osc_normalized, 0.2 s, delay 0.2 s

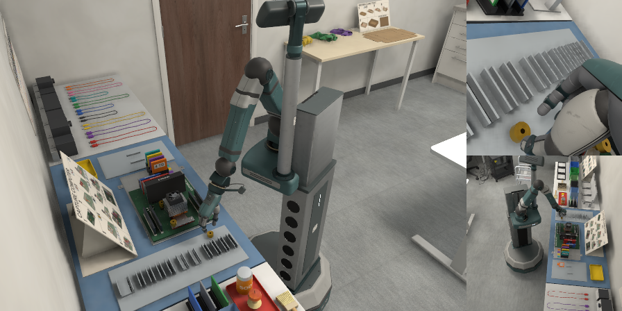R 66 479 62, 0 0 -100, 5 100 0, 18, tips 15 24 125, 15 70 126, 6 43 74. Base. Camera -608 1209 1064, 50 -65 -57, -80 -61 -1

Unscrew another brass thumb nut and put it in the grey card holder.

[0.200, 0.034, 0.116, 0.000, -0.002, -0.099, 0.87, 0.004, 0.017, -0.003, 0.003, -0.013, -0.006, 0.000, 0.000, 0.000, 0.000, 0.000, 0.000]
